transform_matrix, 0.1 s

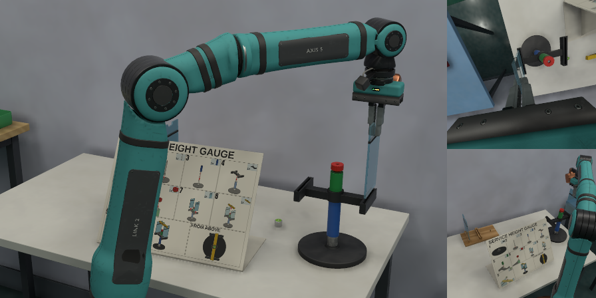R 521 -466 350, 0 0 -100, 5 100 0, 5. Camera -1015 -723 840, 87 37 -34, 39 -92 0
matrix: -0.999 0.054 0.001 0.521 0.054 0.999 0.001 -0.466 0.000 0.001 -1.000 0.350; gripper: 0.005

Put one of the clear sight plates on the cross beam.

matrix: -0.999 0.054 0.001 0.522 0.054 0.999 0.001 -0.464 -0.001 0.001 -1.000 0.351; gripper: 0.000
